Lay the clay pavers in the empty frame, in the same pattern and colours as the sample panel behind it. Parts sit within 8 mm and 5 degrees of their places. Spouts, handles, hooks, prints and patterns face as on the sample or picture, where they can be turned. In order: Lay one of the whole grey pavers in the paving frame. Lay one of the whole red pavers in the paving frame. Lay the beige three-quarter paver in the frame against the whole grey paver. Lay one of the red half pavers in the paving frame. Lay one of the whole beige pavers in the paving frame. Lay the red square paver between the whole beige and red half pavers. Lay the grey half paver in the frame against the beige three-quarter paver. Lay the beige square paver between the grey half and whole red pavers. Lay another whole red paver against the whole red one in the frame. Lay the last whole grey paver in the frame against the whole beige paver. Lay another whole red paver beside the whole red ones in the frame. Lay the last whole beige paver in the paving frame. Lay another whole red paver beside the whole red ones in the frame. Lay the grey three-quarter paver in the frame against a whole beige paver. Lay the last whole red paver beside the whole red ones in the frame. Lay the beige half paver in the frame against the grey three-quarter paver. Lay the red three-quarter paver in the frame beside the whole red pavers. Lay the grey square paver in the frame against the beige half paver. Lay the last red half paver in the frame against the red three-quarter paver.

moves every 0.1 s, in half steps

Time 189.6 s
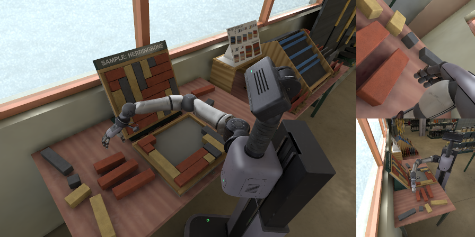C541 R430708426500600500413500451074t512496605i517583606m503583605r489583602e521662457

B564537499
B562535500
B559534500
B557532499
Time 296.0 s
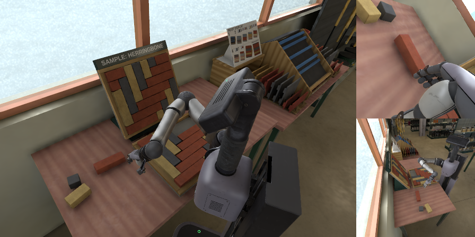C541 R463708392500600500418500557072t512497605i518582606m503582605r489582603e520650448

B513542518
B510534514
B508525510
B504514506
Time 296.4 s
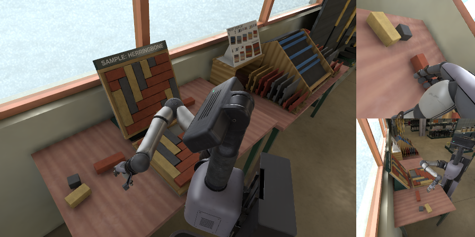C541 R453708377500600500416500554072t512497605i518582606m503582605r489582603e506650433

hold
hold
hold
hold
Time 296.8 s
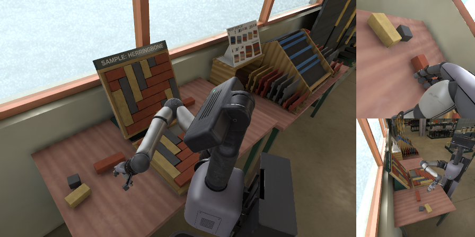C541 R454708377500600500416500554072t512497605i518582606m503582605r489582603e505650432

hold
hold
hold
R488498495
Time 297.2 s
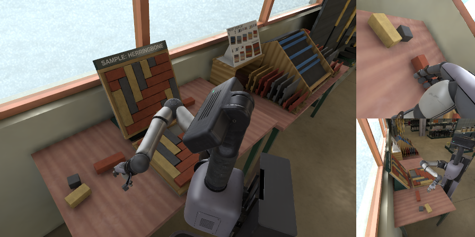C541 R453708377500600500416500554072t512497605i518582606m503582605r489582603e505650432

R471498491
R443498486500502500500
R419498482500504500500
R394500475500506500500e443504452
